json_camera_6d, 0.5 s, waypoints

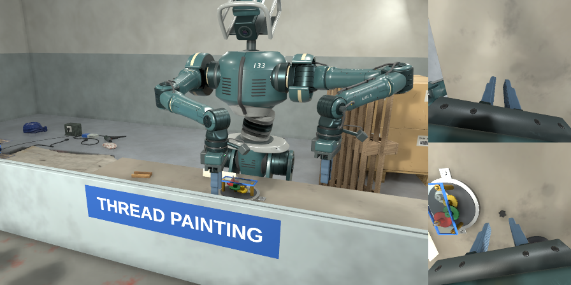R 7 136 1023, 0 96 29, -20 28 -94, 40. L 326 102 1003, 2 96 28, -53 25 -81, 18. Base. Camera 492, 0 -96 -28
{"right": {"position": [0.007, 0.136, 1.023], "rotation": [0.979, 0.062, -0.193, -0.203, 0.285, -0.937], "gripper": 0.040}, "left": {"position": [0.326, 0.102, 1.003], "rotation": [0.847, 0.137, -0.514, -0.531, 0.248, -0.810], "gripper": 0.018}, "base": [0.000, 0.000, 0.000]}

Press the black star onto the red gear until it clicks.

{"right": {"position": [0.003, 0.167, 1.026], "rotation": [0.981, 0.062, -0.184, -0.194, 0.277, -0.941], "gripper": 0.040}, "left": {"position": [0.326, 0.102, 1.003], "rotation": [0.847, 0.137, -0.514, -0.531, 0.248, -0.810], "gripper": 0.018}, "base": [0.000, 0.000, 0.000]}
